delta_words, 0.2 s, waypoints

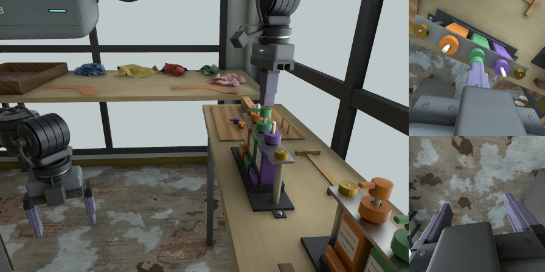R -297 413 471, 0 100 0, -93 0 -37, 94. L 142 171 596, 0 100 0, 32 0 -95, 0. Base. Camera 1163, 0 40 92, 100 -1 0

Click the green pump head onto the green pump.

R right 0 L left 5 down 20 tipaway 0 open 1 B500500500
